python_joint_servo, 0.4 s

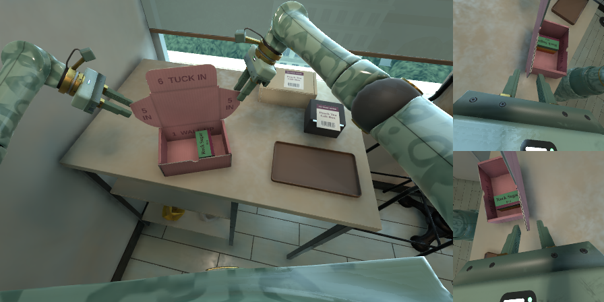R joints 75 12 -56 44 116 -103 -40, 606 -81 183, -5 50 -86, 99 11 1, 35. L joints 57 37 -36 63 125 -105 -38, 569 251 176, 7 -68 -73, -99 -11 1, 35. Torso joints 417. Base. Camera 114 -5 583, 57 -4 -82, -7 -100 0
right.servo_j([1.305, 0.206, -0.971, 0.760, 2.028, -1.803, -0.691])
right.gripper.move(0.035)
left.servo_j([0.988, 0.638, -0.626, 1.105, 2.178, -1.840, -0.672])
left.gripper.move(0.035)
torso.move(0.417)
base.move(0.000, 0.000, 0.000)

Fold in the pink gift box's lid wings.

right.servo_j([1.272, 0.178, -0.974, 0.735, 1.980, -1.746, -0.730])
left.servo_j([0.961, 0.600, -0.629, 1.095, 2.124, -1.791, -0.703])
